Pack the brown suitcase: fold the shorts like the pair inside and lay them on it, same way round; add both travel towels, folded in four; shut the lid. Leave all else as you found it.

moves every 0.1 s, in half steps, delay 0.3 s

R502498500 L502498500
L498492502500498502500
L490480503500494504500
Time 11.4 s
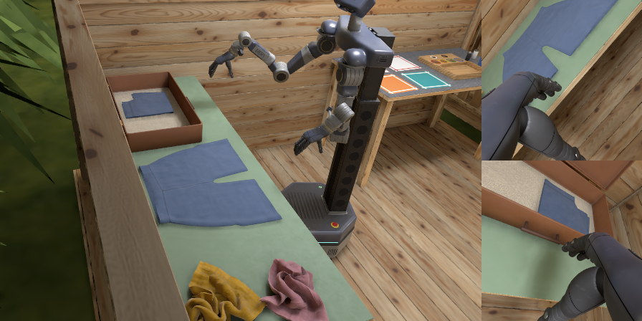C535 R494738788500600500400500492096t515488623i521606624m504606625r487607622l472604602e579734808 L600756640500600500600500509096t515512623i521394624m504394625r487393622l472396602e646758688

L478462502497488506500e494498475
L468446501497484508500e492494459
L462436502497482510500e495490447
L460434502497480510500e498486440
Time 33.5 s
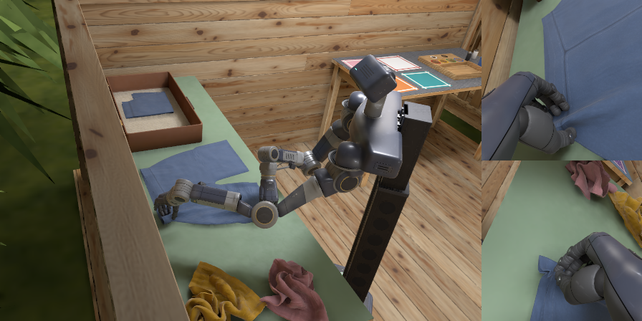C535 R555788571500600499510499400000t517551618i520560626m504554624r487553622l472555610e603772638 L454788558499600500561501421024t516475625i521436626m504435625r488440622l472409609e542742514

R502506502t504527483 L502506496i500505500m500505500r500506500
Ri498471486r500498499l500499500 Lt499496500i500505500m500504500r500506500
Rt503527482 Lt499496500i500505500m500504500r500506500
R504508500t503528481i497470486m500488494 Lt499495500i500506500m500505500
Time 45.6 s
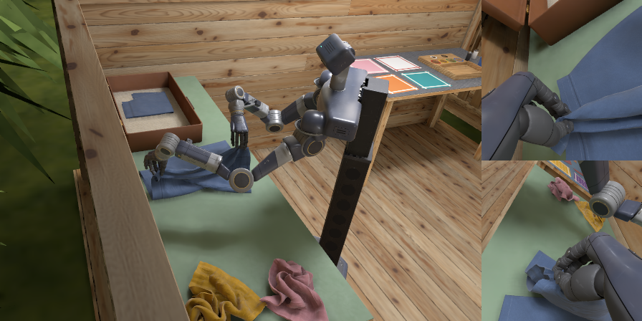C535 R524755641508598481517480404000t518551620i522560627m505551624r487548621l472550610e566756704 L438768599500600500559500419000t516465625i521450626m506450626r488453621l472416610e522739557

L515498471 B510489499
L515496473e510500483 B510489499
L515498473e508498483 B510489500
L512498477 B509490500
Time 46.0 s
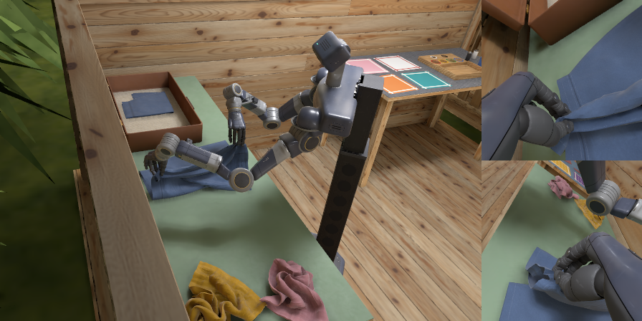C535 R521755648508598481517480404000t518551620i522560627m505551624r487548621l472550610e563756710 L438768600500600500559500419000t516465625i521450626m506450626r488453621l472416610e522741560

L512498479 B508490500
L512498479 B508491500
L512496479 B508492500
L510496483 B507493500
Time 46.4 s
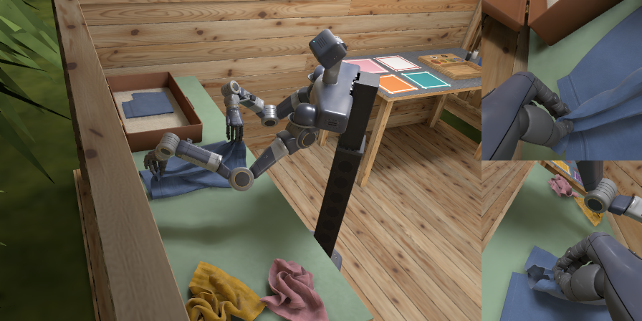C535 R519755654508598481517480404000t518551620i522560627m505551624r487548621l472550610e560756718 L438768600500600500559500419000t516465625i521450626m506450626r488453621l472416610e522742563

L510500485 B506493500
L509498487 B505494500
L509496489 B504495500
L507498491 B503496500
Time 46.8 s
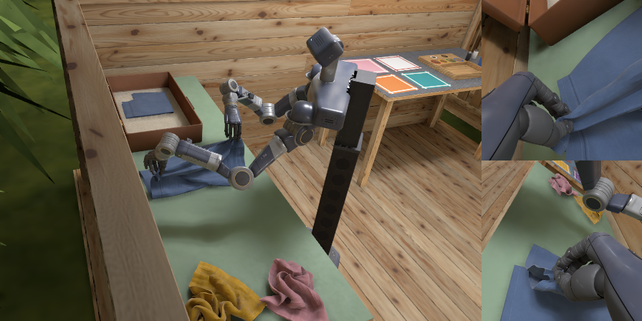C535 R517755658508598481517480404000t518551620i522560627m505551624r487548621l472550610e558756721 L438768600500600500559500419000t516465625i521450626m506450626r488453621l472416610e522743565

Rm500489494 L505498492 B503497500
L505498494 B502498500
B501498500
Rt504530479i497468484l501499500
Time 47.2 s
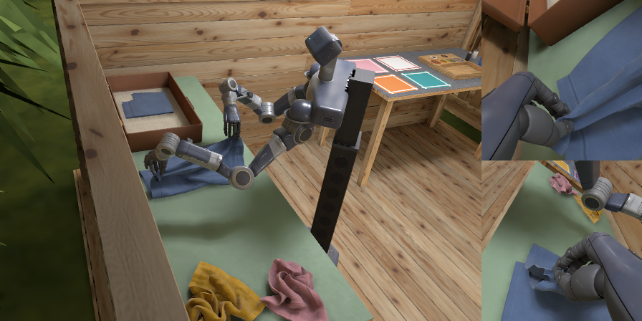C535 R516755661508598481517480404000t518551620i522560627m504551624r487548622l472550610e557756724 L438768600500600500559500419000t516465625i521450626m506450626r488453621l472416610e522743566

hold
hold
hold
R499504508498500500500 L499500506496500498500
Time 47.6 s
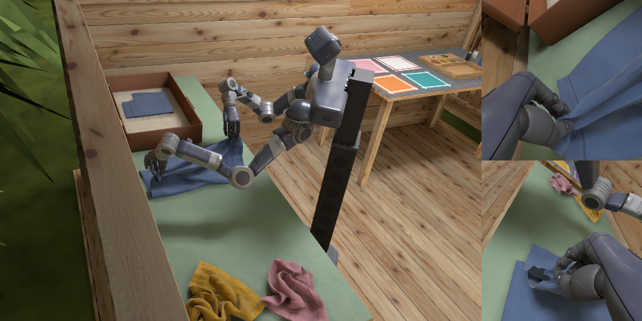C535 R516755661508598481517480404000t518551620i522560627m502550624r487547621l473549610e557756725 L438768600500600500559500419000t516465625i521450626m506450626r488453621l472416610e522743567

R496508518494498499500e506498517 L497500512492500497500
R493514527490496497500e509498527 L494504518488502497500
R491520533488496497500e510502521 L492508521484502494500
R489526535488496497500 L490508523483502492500
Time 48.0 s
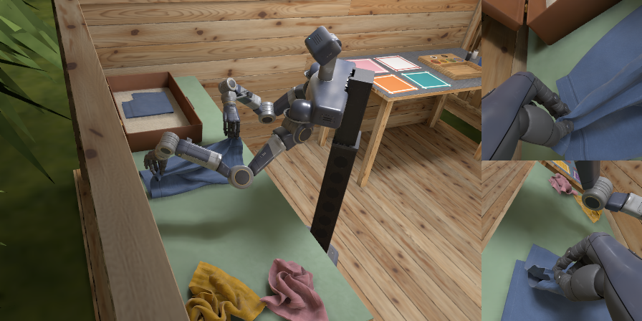C535 R515756662508598480517479404000t518551620i522560627m502550624r487547621l473549610e557757725 L438768601502600499559498419000t516465625i521450626m506450626r488453621l472416610e521743567

R489526535488496495500 L490510521483502492500
R489526533488496495500 L490510519482502494500
R489528531488496497500 L492512519482502494500
R491530529488496497500r500499500 L492512519482502494500
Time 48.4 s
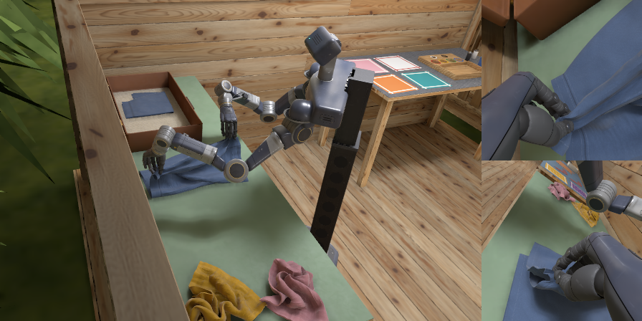C535 R513761669512595472520470407000t518551620i522560627m502550624r487548621l473549610e560757729 L435770605506599487557486419000t516465624i521450626m506450626r488453621l472416610e517739571

R493530527486496497500 L494514518482502494500
R493532527486496497500 L494516518483502492500
R493534527488496499500t504526482i497468485 L494518518483504492500
R493534525488494499500 L492518515482504494500
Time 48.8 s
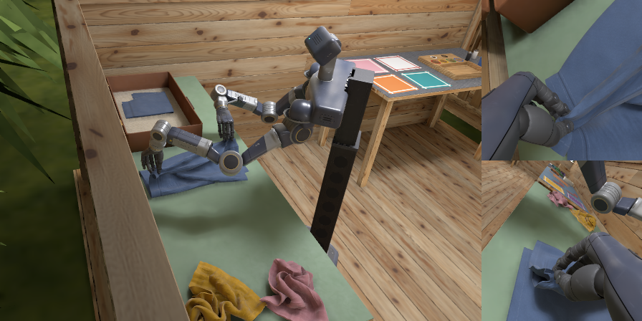C535 R510767675516591463522460411000t518553619i522560627m502550624r487548622l473549610e562758730 L433773608511596474555472421000t516464624i521450626m506450626r488453621l472416610e511734576

R492534523488494497500t507521485i497476488 L496520516484502494500
R494528518490496497500 L499514512488502495500
R497520510494498499500 L501510508492502495500
R500508504r500504500l500504500 L502504504
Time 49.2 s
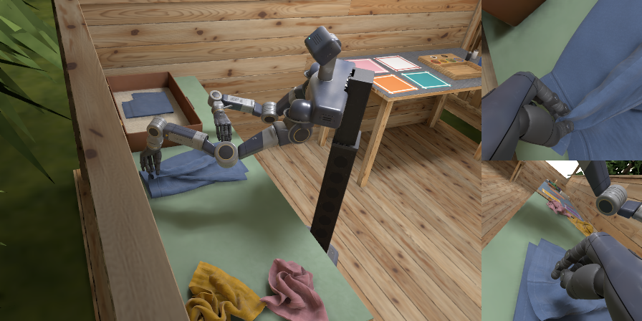C535 R507776681520586453524450417000t513559616i521551625m503545622r487547621l473549610e562758730 L431778612517590460551458425000t516464624i521450626m506450626r488453621l472416610e506729586

Rt507521485
hold
Rt506516490i497481491m502497499
Rt504508496i498486493m501499500
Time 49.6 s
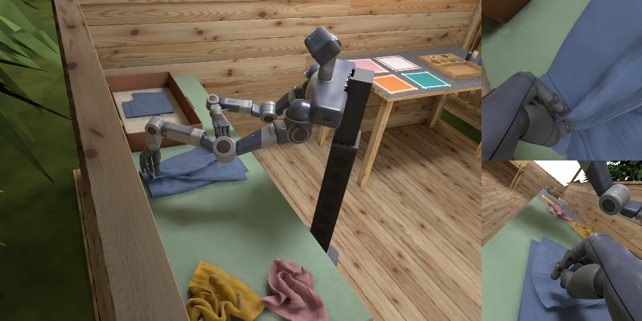C535 R507778682521585451525447419000t513560616i522550624m503545622r487550621l473552610e561758730 L431780612518588457550454426000t516464624i521450626m506450626r488453621l472416610e505728589

Rt503501500i499490494m501500500
Rt501497501i500492496m500501500 Lt506455473i497527485
Rt500488504i501500500m499507502r500506501l498506501 L504498502t504466483i498516492m499505496r499493501
R504496498504498502500t498470507i500516503m498521503r499519501l498517501 L504498504502500502500t500495497i500493500m498487500r499479502l500501500
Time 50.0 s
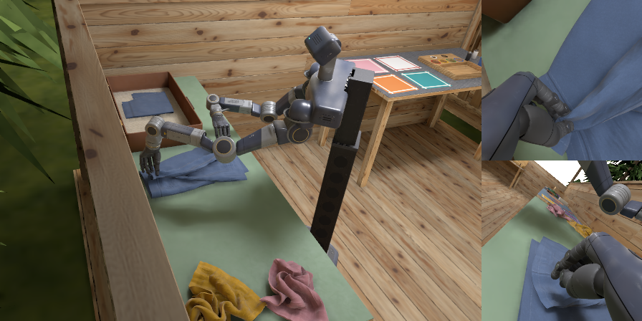C535 R507778682521585451525447419000t514559617i521551624m504547623r487551621l473553610e561758730 L431780612518588457550454426000t516464624i521450626m506450626r488453621l472416610e505728589

R504494496506498505500t498461508i501526503m498531503r500523501l500526500 L501498506504500502500t499519500i500476501m498471501r499469501l500501499
R505494494507498507500t498456507i502526502m500529502r501523499l501519499 L502498504506500503500t499526500i500472499m499477499r499476500l500499499
R505494494510498505500i500518500m502516500r501513499l501511499 L501498506506500503500t499525501i499476498m500482499r500489499l500500499
R505492494510496505500t500489500i498508499r500507499l501506499 L502498504506500503500t500511500i500490499m500494499r501495499
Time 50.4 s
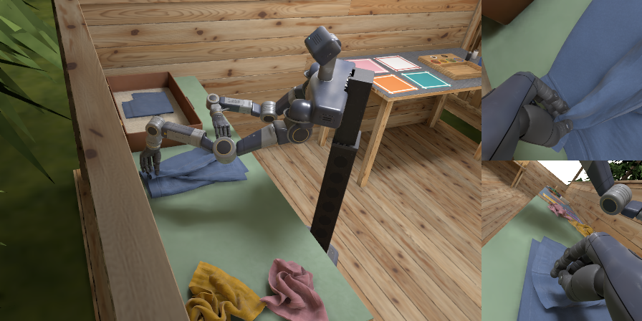C535 R507778681520586453526450418012t513537622i524564626m502565625r487567623l471569611e561758730 L431780613517589458550456426011t516465623i521441626m504436626r486433623l472417610e505729589

R505492494509496507500t501496500 L502496504508500503500t500502500
R507494493509496507500t501499500i498501499 L502496502508500503500
R507494493508496505500t501500500 L504496502508500503500i500501500
R505492490508496505500i499500500 L504494502508500505500
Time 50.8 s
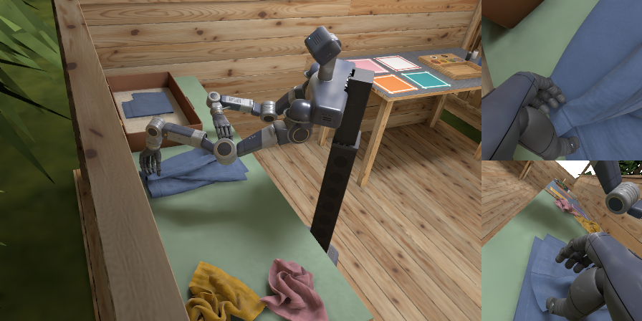C535 R507777681517590459530456415053t513513624i523581626m504581625r487581622l472581610e561758730 L430780614516591462551460424054t515488624i521419625m504420625r487421622l472417609e505729588

R505492490510496505500t501501500e491488507 L502492502508500505500
R505494490510496505500i499499500m500499500e493486511 L502492502508500503500
R505494490509496507500e493486509 L502492502508500503500
R505494490507496507500t501500501e493488507 L502492502508500503500
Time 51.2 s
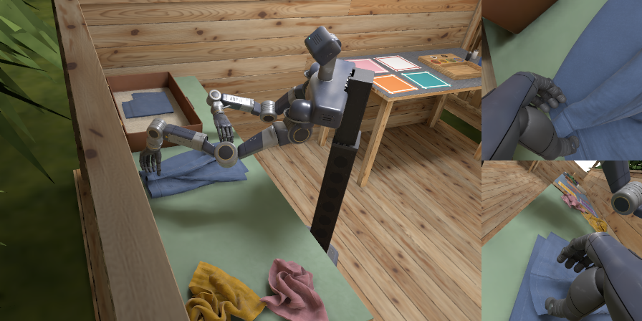C535 R508776679514593466534463414054t514512624i522581626m504581625r487581622l473583609e560757730 L430779615513594468552466422052t515487624i521420625m504420625r487420622l472417609e507731586

R505494490508496505500 L504492500508500505500
R505496490510496505500t501500500 L504490500508500505500
R505496490510496505500 L504490500510500503500
R505496490508496505500 L504490500510500503500
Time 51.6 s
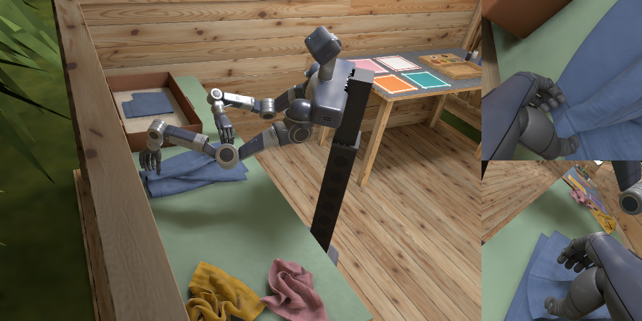C535 R508775677511596474539472412053t515513625i521580626m504580625r487581622l473583609e559754732 L430778615510596474552472419052t515487624i521420625m504420625r487420622l472417609e508733583

R505496490508496505500 L504492498508498503500
R505496492510496505500 L504490498510500505500
R507496493510496505500 L504488498510500505500
R507496491510496505500 L504488496510500505500
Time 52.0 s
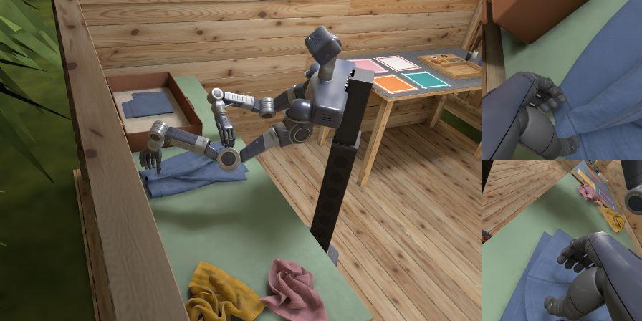C535 R509774675509598480542478412052t515513624i521580626m504580625r487581622l473583609e557753731 L430776615508598480553479418052t515487624i521420625m504420625r487420622l472417609e509734582

R505496490510496505500 L506490497510500503500
R505498492510494505500 L506488497510500503500
R505498492508494505500 L507486495510500505500
R505496492508496505500e489484505 L507486495510500505500
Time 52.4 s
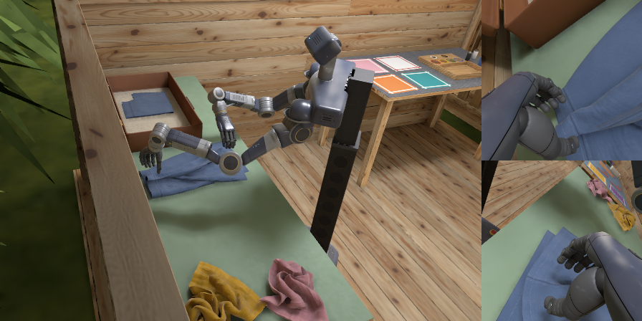C535 R509774673505599488545487412052t515513624i521580626m504580625r487581622l473583609e556752731 L430774615505599487554487417052t515487624i521420625m504420625r487420622l472417609e511737579

R505496492510496505500e487480509 L507488495510500503500
R507498493510496505500e487482505 L507488495508500503500
R505500492506496503500e492488501 L506488497506500503500
R504500496504498502500 L504490498506500503500
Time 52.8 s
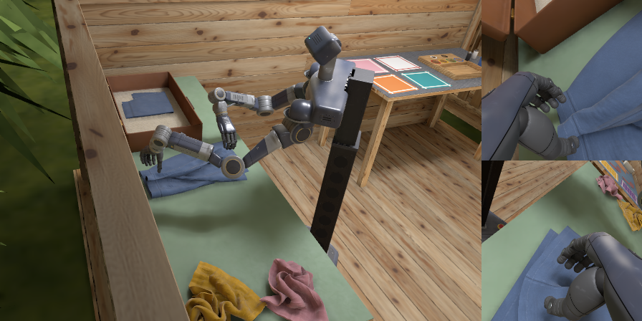C535 R510773671502600495549494413052t515513624i521580626m504580625r487581622l473583609e554750731 L431772614502600495554495416052t515487624i521420625m504420625r487420622l472417609e514739577

hold
hold
R502498500500500500500
hold
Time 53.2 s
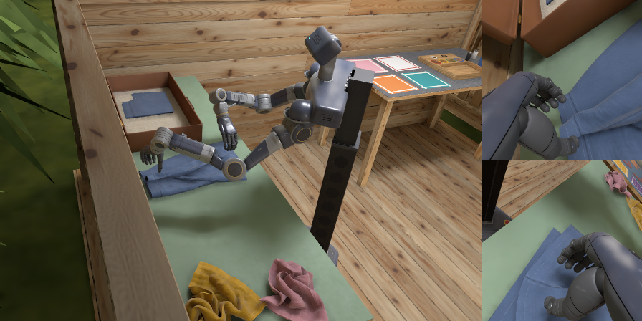C535 R510774670500600500551500414052t515513624i521580626m504580625r487581622l473583609e552747731 L431770613500600500554500416052t515487624i521420625m504420625r487420622l472417609e515740575

Rt500504500i500497500m500496500r500497500l500497500 L504498500t500496500i500503500m500503500r500504500l500506501
Rt500505500i500495500m500495500r500495500l500496500 L504498496502500502500t500488500i500512500m500511500r500512500l500513501
R502502500500498500500t500505500i500495500m500495500r500495500l500496500 L505500494506502503500t500488500i500512500m500512500
R500504500t500504500i500495500m500496500r500495500l500496500 L505504490510504505500t501491499i500504500m500502500r500504499l501503500
R498504500500496500500t500507499i500496499m500498499 L505508486513504507500t500501500i500502500m500501500r500502499l500501499
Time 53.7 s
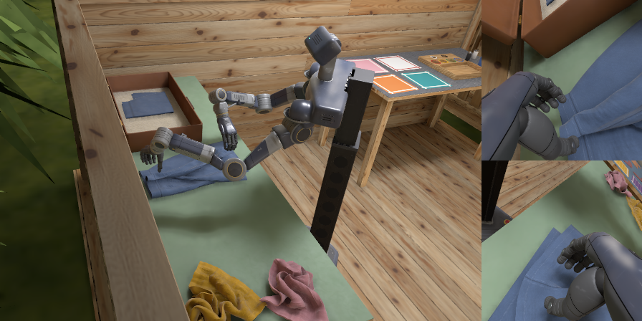C535 R510773670500600500551500414051t515514624i521580626m504579625r487581622l473582609e552747731 L431770613500600500554500416051t515486624i521420625m504420625r487420622l472418609e515740575

R498506498500496500500t500501500i500498500m500499500 L506508484515504508500t500497499i500504499m500502499
R498506498500496500500t500505500i500496500m500498500 L506508484515504508500t501481495i499513497m500508498l500502500
R498506500500496500500t500499500i500501500m500500501 L505508486515504508500t500500501i499500500m500500501
R498508500500496500500t500499500 L505508488515504508500t501490498i500505499m500503500e513510491
